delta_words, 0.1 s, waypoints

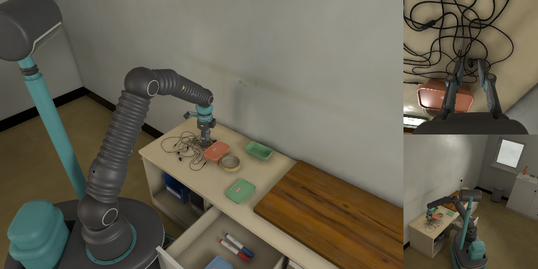R -18 859 1068, 0 100 0, 39 0 92, 26. Camera 1282, -3 61 79, 100 4 0

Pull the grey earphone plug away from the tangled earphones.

R up 17 cw 1 open 1
